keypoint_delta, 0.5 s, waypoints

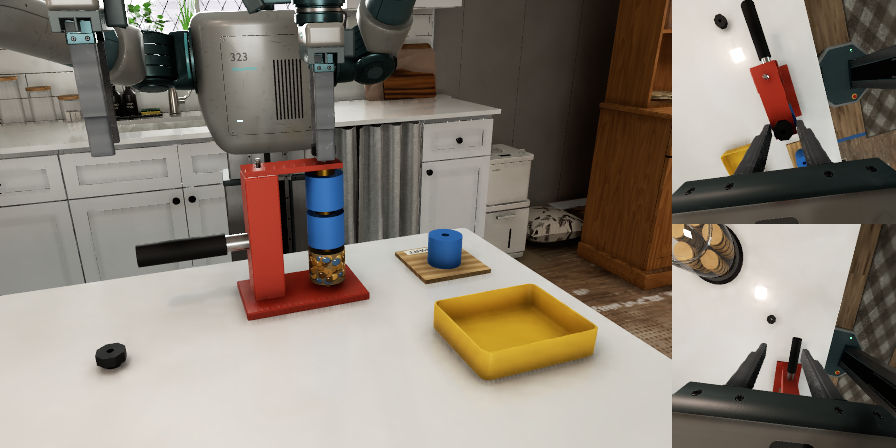R -274 117 610, 0 100 0, -30 0 95, 64. L -22 162 740, 0 100 0, -14 0 99, 46. Base. Camera 388, -1 35 94, 100 2 0

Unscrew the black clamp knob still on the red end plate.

R501500500 L501500499562500475439500525 B500500500
